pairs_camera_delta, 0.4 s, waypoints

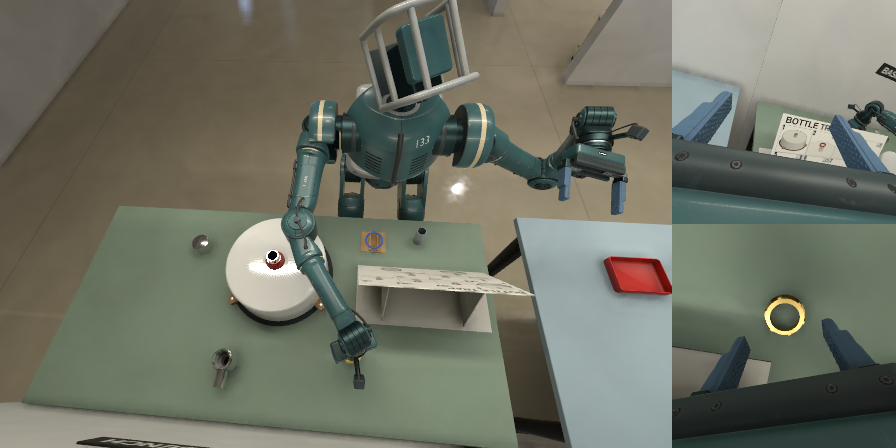R 47 355 854, 3 49 87, -94 31 -14, 82. L 558 -48 666, -25 94 -24, -97 -25 -1, 110. Base. Camera 1736, -3 -48 -87

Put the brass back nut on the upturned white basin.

R: position x=-1 y=+30 z=+52 rotation rx=-0.3 ry=-0.6 rz=-1.6 | L: position x=+0 y=+0 z=+0 | base forward=+0 left=+0 turn_left=+0.0
